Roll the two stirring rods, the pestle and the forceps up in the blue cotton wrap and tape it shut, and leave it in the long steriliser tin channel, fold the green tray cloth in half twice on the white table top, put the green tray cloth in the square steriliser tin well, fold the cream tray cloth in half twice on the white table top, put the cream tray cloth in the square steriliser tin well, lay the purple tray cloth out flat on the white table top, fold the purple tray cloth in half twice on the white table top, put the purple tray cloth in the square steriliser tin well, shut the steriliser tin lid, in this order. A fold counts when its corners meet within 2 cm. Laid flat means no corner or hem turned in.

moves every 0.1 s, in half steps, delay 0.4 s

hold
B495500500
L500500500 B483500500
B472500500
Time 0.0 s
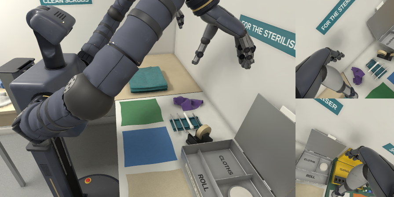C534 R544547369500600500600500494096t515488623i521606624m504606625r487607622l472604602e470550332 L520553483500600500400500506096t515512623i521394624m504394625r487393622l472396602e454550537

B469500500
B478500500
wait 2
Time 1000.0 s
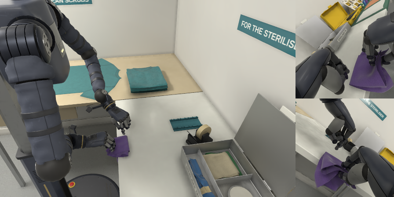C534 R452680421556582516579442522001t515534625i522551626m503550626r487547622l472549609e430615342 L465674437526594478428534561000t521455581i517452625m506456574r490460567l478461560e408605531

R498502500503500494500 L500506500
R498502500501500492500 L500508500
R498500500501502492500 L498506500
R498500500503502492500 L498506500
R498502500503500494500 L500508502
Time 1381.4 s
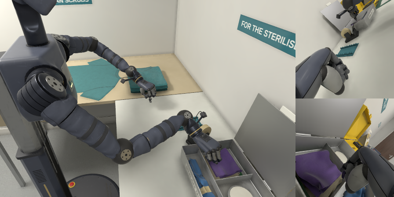C534 R569670388527591469558459430000t521544580i517548625m506543574r490540566l478539560e473640376 L500670503529593476429538560000t522456580i518452625m506456574r490460566l478461560e406600561

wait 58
Rt502503502
hold
Rt502503502
Rt502503502i500499500
Rt502503502
Rt502503502
Rt502503502
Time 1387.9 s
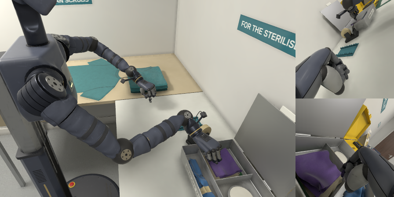C534 R569670388527591469558459430000t523546582i517549625m506543574r490540566l478539560e473640376 L500670503529593476429538560000t522456580i518452625m506456574r490460566l478461560e406600561

Rt502503502
Rt502503502
Rt502503502
Rt502503502
Rt502503502
Rt502503502
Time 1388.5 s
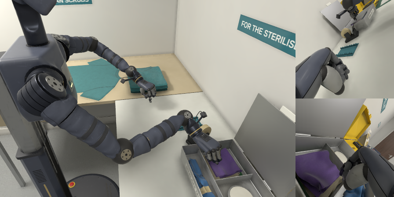C534 R569670388527591469558459430000t525548585i517551626m506543574r490540566l478539560e473640376 L500670503529593476429538560000t522456580i518452625m506456574r490460566l478461560e406600561

Rt502503502
Rt502503502
Rt502503502
Rt502502502
Rt502501503
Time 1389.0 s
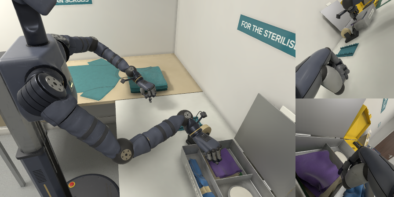C534 R569670388527591469558459430000t528550587i517551626m506543574r490540566l478539560e473640376 L500670503529593476429538560000t522456580i518452625m506456574r490460566l478461560e406600561

Rt502500503
Rt502500503
Rt502500503
Rt502500503
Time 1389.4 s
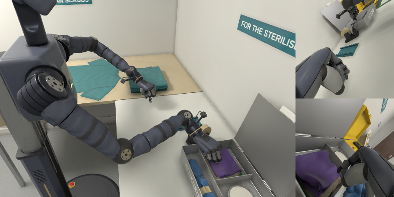C534 R569670388527591469558459430000t531552590i517549625m506543574r490540566l478539560e473640376 L500670503529593476429538560000t522456580i518452625m506456574r490460566l478461560e406600561

Rt502499503
Rt502499503
Rt502499503
Rt508495509
R500500498500498500500t508494509
R498502496500496500500t509493508
R497504494500494500500t509492507
R497504494t509492506
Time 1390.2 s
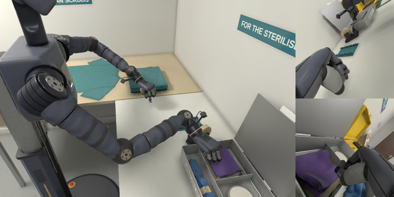C534 R569670388527591469558459430000t536551597i517548625m506543574r490540566l478539560e473640376 L500670503529593476429538560000t522456580i518452625m506456574r490460566l478461560e406600561

R498504496502496502500t509492505
R498502498502494502500t507494503
R498502496500494500500t504496503
R498504496500496500500t504497502
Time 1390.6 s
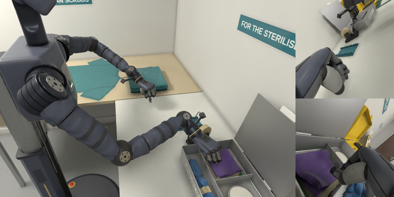C534 R568670387527591469561459432000t548542608i517548625m506543574r490540566l478539560e472640374 L500670503529593476429538560000t522456580i518452625m506456574r490460566l478461560e406600561

R498504496500496500500t503498502
R498504496500496500500t503498501
R498504496500494500500t503498501
R498504496t503497501
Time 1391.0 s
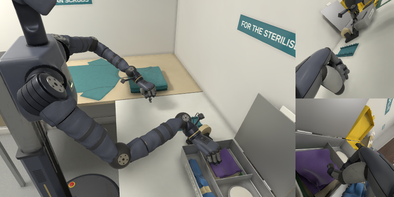C534 R568671386528592471563460434000t556535613i517548625m506543574r490540566l478538560e471641372 L500670503529593476429538560000t522456580i518452625m506456574r490460566l478461560e406600561

R496504496500496502500t504496501
R496502496502494502500t505497500
R498502496502494500500t505498499
R498504496500496500500t504500498
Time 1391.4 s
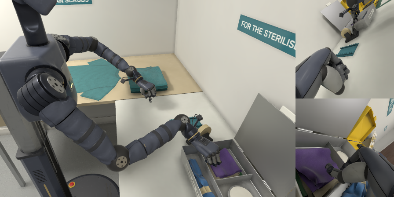C534 R567672386529592472566460436000t560532615i517548625m506543574r490540566l478539560e469642370 L500670503529593476429538560000t522456580i518452625m506456574r490460566l478461560e406600561

R498504496500496500500t504501498
R498504496500494500500t504501497
R498504496t504501497
R498504496500496500500t504501497
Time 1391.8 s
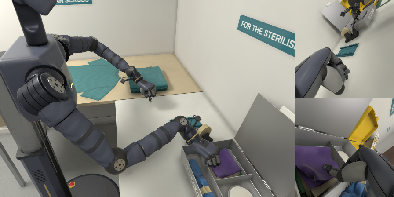C534 R567673385529592474568461439002t566528615i517548625m506543574r490540566l478539560e468643368 L500670503529593476429538560000t522456580i518452625m506456574r490460566l478461560e406600561

R498502496500494500500t503500498
R498502496500494502500t503500499
R498504496502496502500
R498504496502496500500t502501499
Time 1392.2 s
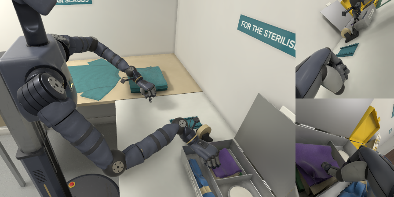C534 R566674384530592475570461441001t571530611i517548625m506543574r490540566l478539560e467644366 L500670503529593476429538560000t522456580i518452625m506456574r490460566l478461560e406600561

R498504496500494500500
R498502496500494500500
R498504496500496500500t501500499
R498504496500496500500t501500499
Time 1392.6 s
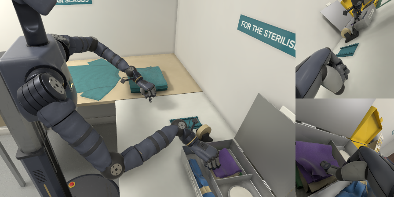C534 R566674384530592477573462443001t574530610i517548625m506543574r490540566l478539560e466644363 L500670503529593476429538560000t522456580i518452625m506456574r490460566l478461560e406600561

Rt501500499
Rt501500499
Rt502500499
hold
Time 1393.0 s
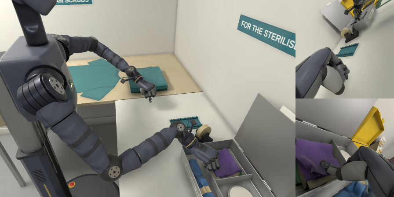C534 R565675383531592478575462446000t575530609i517548625m506543574r490540566l478539560e464644361 L500670503529593476429538560000t522456580i518452625m506456574r490460566l478461560e406600561

Rt501486500
Rt501502499
Rt498515500
Rt498518500
Rt498513499
